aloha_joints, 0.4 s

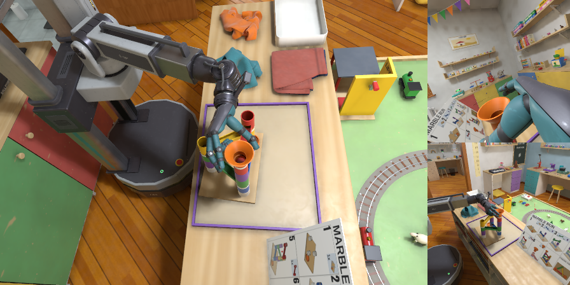R joints 31 97 109 -76 -64 139, 571 -530 1049, 49 -77 -41, -74 -62 27, 93, tips 15 -10 122, 24 104 119, 6 105 123, -9 31 78, -18 32 71. Torso joints 515. Base. Camera 606 -832 1662, -13 48 -87, 99 3 -14
[0.548, 1.692, 0.109, -1.328, -1.109, 2.434, 1.00, 0.015, -0.010, 0.122, 0.024, 0.104, 0.119, 0.006, 0.105, 0.123, -0.009, 0.031, 0.078, -0.018, 0.032, 0.071, 0.515, 0.000, 0.000, 0.000]

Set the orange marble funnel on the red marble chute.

[0.504, 1.768, 0.075, -1.309, -1.169, 2.369, 1.00, 0.015, -0.010, 0.122, 0.024, 0.104, 0.119, 0.006, 0.105, 0.123, -0.009, 0.031, 0.078, -0.018, 0.033, 0.070, 0.515, 0.000, 0.000, 0.000]
